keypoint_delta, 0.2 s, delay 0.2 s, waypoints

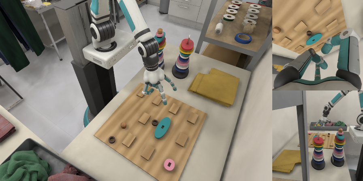R 106 637 540, 22 96 -15, 79 -27 -54, 123, tips 0 28 100, 26 -8 108, 53 72 146, -53 73 146, -26 -8 108. Base. Camera 842, 0 76 65, 100 0 0

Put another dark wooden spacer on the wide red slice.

R473561457499505485529491527t500499501i499500501m501500500r500500500l501501500 B500500500
